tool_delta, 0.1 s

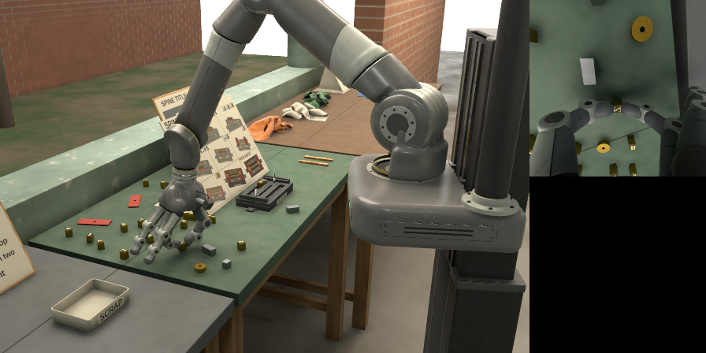R -208 645 1234, -8 99 -7, -73 -11 -68, 12, tips 0 -19 157, 30 115 165, 0 16 159, -30 115 165. Base. Camera 1462, 0 35 94, 100 0 0

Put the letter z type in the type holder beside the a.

R500500478499499504488t500504498i500492505m500492496r500492505
